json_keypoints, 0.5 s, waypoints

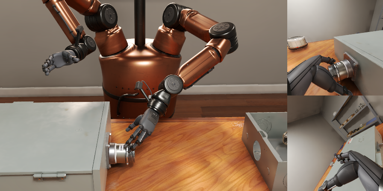R 497 -259 291, 95 32 5, 32 -94 -11, 81, tips 13 -10 103, 18 89 104, 3 90 105, -11 90 102. L 619 -49 85, 1 -71 -71, -100 -2 0, 81, tips 13 11 103, 20 -90 104, 4 -95 104, -8 -34 55. Camera 1448 -24 634, -90 3 -44, 3 100 0
{"right": {"points": [383.5, -296.9, 285.5, 480.8, -211.3, 296.8, 513.3, -306.0, 286.1], "thumb": [12.5, -10.3, 103.3], "index": [17.8, 89.0, 104.3], "middle": [3.3, 89.6, 105.3], "ring": [-10.6, 89.9, 102.2]}, "left": {"points": [617.5, 35.5, 170.3, 568.4, -50.0, 85.4, 668.9, -48.4, 85.2], "thumb": [12.9, 10.6, 103.1], "index": [20.4, -89.8, 104.1], "middle": [3.9, -94.7, 104.0], "ring": [-8.4, -33.8, 55.3]}}

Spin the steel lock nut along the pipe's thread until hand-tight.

{"right": {"points": [383.4, -297.1, 285.7, 480.9, -211.6, 297.0, 513.2, -306.3, 286.3]}, "left": {"points": [566.7, 37.8, 166.1, 516.8, -47.6, 81.5, 617.4, -46.7, 81.0], "thumb": [12.9, 11.1, 103.0], "index": [20.0, -90.0, 104.2], "middle": [6.0, -81.7, 106.2], "ring": [-8.4, -33.8, 55.4]}}
